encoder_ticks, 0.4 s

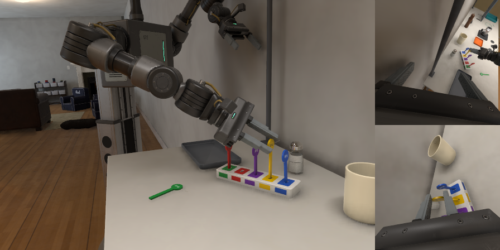R joints 83 59 -110 77 -7 -2 -37, 730 -460 117, 81 24 -53, -21 -74 -64, 29. L joints 144 2 -131 115 -27 -14 -6, 566 -27 360, 66 -38 -65, -48 -87 2, 110. Torso joints 770. Camera 849 -1117 315, -44 87 -22, 90 44 -5
2995,2714,801,2925,1970,2028,1625,29,3683,2066,554,3355,1741,1890,1979,110,770

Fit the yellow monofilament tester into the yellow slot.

2988,2711,801,2919,1977,2029,1624,24,3683,2066,554,3356,1741,1890,1979,110,770
